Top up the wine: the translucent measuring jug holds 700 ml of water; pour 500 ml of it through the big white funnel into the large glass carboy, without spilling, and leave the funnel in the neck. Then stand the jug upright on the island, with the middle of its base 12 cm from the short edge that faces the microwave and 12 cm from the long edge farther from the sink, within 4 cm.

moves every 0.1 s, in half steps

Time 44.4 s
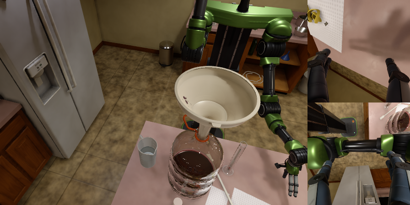C546 R558611512500600500472500404126t500425646i512574647m488574647e546636469 L687780364503588452529545584126t500575645i512426647m488426647e678733462

R499500504 L500498502
R498502502502498500500 L500494500498500500500
R494506501504496501500 L499488496
R489516495510492503500 L500476486494500499500
R482526490519486505500 L501462476490500499500
R476538485527480508500 L501446464484502498500
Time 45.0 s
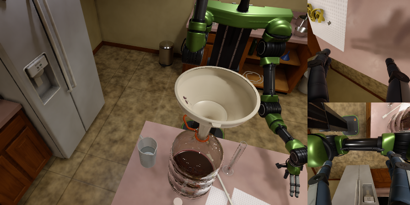C546 R557613512499600505475504403126t500425646i512574647m488574647e547640468 L687778362503586450529547583126t500575645i512426647m488426647e678732461

R469548480534476511500 L502434455480502499500
R466552476538474513500 L501428451478502499500
R464556477540472513500 L502424453478502499500
R464556475540470513500 L500428458480500499500
R462556475540470513500 L501434465482500499500
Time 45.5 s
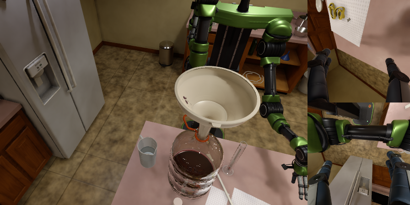C546 R550623507488595529491528404126t500425646i512574647m488574647e553660464 L687764352503579438530558575126t500575645i512426647m488426647e678729458

R462556473538470513500 L499450476488500500500
R462556473538470515500 L500462484490502499500
R464556471538470515500 L499476490
R464556471538470515500
R463554469540470515500
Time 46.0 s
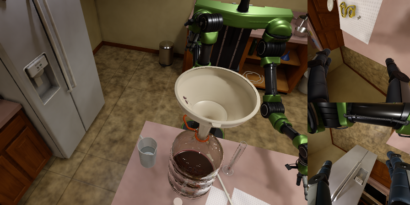C546 R543633502473584548505551414126t500425646i512574647m488574647e560684465 L687757348503574433531563571126t500575645i512426647m488426647e678727456

R463554469540470513500
R463554467538470513500
R463554467538470513500
R463554467538470515500
R465554467540470515500
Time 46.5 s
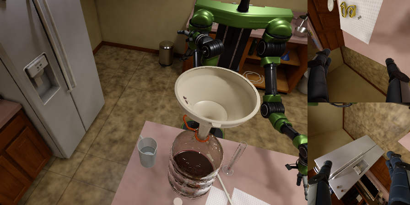C546 R535645494453563562516575436126t500425646i512574647m488574647e565706472 L687757347503574433531563571126t500575645i512426647m488426647e678727456

R465552465540470515500
R464552463540470513500
R464554461538470513500
R466554460538470513500
R466554460538472513500
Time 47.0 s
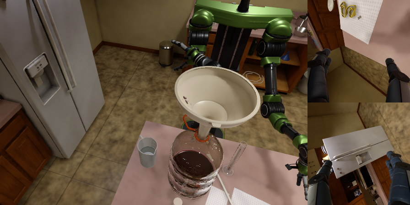C546 R528655486435540565519591463126t500425646i512574647m488574647e568725485 L687757347503574433531563571126t500575645i512426647m488426647e678727456

R466554458540472513500
R466556458540472513500
R466558456540470513500
R466560456540470513500
R467560454540470513500
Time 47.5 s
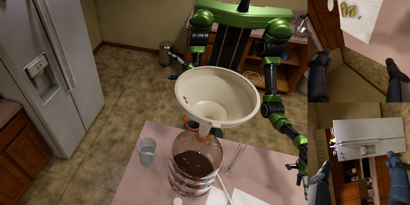C546 R521666477420516559514599493126t500425646i512574647m488574647e569739501 L687757347503574433531563571126t500575645i512426647m488426647e678727456

R467562454540470511500
R469564454540470511500
R469566454540470509500
R469566454540470509500
R469568454540468509500
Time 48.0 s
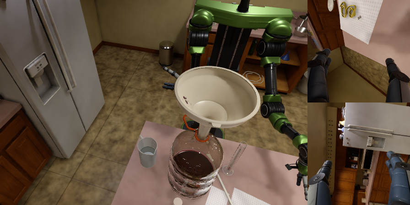C546 R514678467410495543505597523126t500425646i512574647m488574647e568749517 L687757347503574433531563571126t500575645i512426647m488426647e678727456

R472568456540468509500
R472570456542468508500
R474570457541470506500
R474572457541470506500
R476572457539468507500
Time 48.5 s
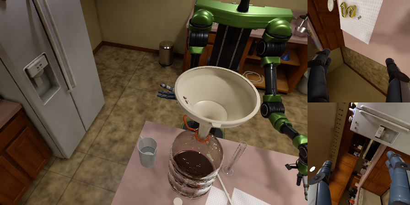C546 R509692456404481519492586550126t500425646i512574647m488574647e568755533 L687757347503574433531563571126t500575645i512426647m488426647e678727456

R476572457539468507500
R478570457541468504500
R480570458541470504500
R482570460541470504500
R485570462541470504500
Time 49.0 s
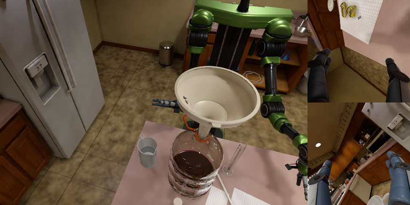C546 R504706446403475492477569568126t500425646i512574647m488574647e568757545 L687757347503574433531563571126t500575645i512426647m488426647e678727456

R487570463541468502500
R489570463541468502500
R491572465542470500500
R493572467542470500500
R496572470542470500500
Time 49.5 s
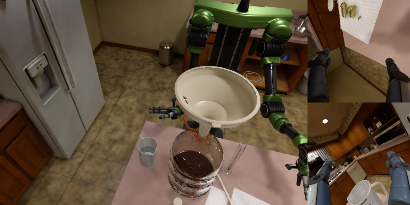C546 R502719439408479468462549578126t500425646i512574647m488574647e569757553 L687757347503574433531563571126t500575645i512426647m488426647e678727456

R498572474542470500500
R503574475542472500500
R505572479542472500500
R508574483544472498500
R510572486544472498500
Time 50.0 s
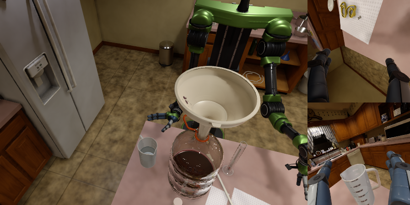C546 R503735432417493444444523580126t500425646i512574647m488574647e570758557 L687757347503574433531563571126t500575645i512426647m488426647e678727456

R510570488542472498500
R513564492538476497500
R514556496534478497500
R512542498526484498500
R508528501520488499500
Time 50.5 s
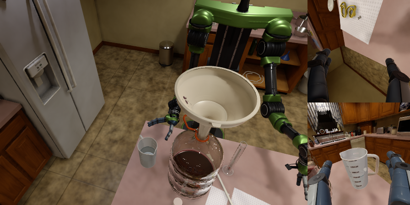C546 R506748429428510432432504573126t500425646i512574647m488574647e571758558 L687757347503574433531563571126t500575645i512426647m488426647e678727456

R504516501
R502508502506496499500
hold
hold
hold
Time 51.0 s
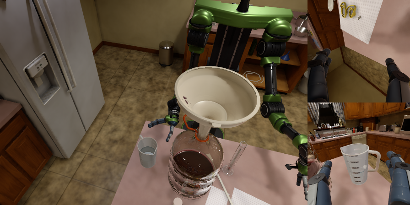C546 R507751429430514430429500571126t500425646i512574647m488574647e571758558 L687757347503574433531563571126t500575645i512426647m488426647e678727456

hold
hold
L501496504
R499496504
hold
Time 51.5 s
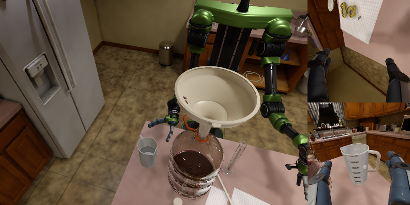C546 R507751429430514430429500571126t500425646i512574647m488574647e571758557 L687757348503574433531563571126t500575645i512426647m488426647e678727456

L501496504
hold
hold
hold
R501500504 L499500504
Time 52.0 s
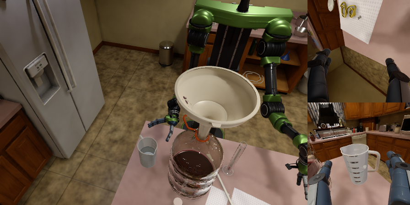C546 R506750429430514430429500571126t500425646i512574647m488574647e571758558 L687756348503574433531563571126t500575645i512426647m488426647e678727456

R501510504e500510498 L498508502e500508498
R501526504e500526498 L498524502e500524498
R500544502e500542498 L500544502e500540498
R498560502e500552498 L500558502e500550500
R498562502e500554498 L500562502e500554500
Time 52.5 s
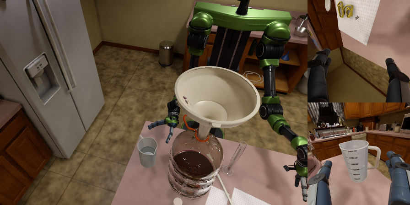C546 R507755430430514430429500571126t500425646i512574647m488574647e571763558 L687761348503574433531563571126t500575645i512426647m488426647e678733456

R498560502e500556498 L500558502e500554500
R500558502e500556498 L499556504e500554498
R500554502e497556496 L499552504e500554498
R500546502e497556496 L499546504e499552496
R500532502e497548494 L500530502e499542494
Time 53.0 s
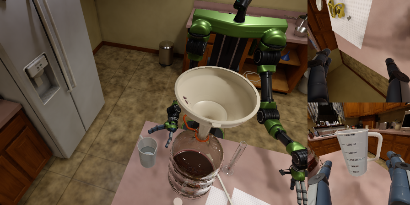C546 R506768429430514430429500571126t500425646i512574647m488574647e571774558 L687774348503574433531563571126t500575645i512426647m488426647e678744456

hold
hold
hold
hold
R497500494500502500500t500505500i500495500m500495500
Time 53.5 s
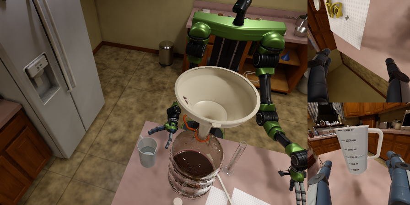C546 R506770429430514430429500571126t500425646i512574647m488574647e571778558 L687776348503574433531563571126t500575645i512426647m488426647e678747456

R493502481500506500500
R489504461500512500500
R486506445502518500500t500505501i500497501m500497501
R483506440502522500500t500499500i500501500m500501500
R481504440500524500500t500500499i500500499m500500499
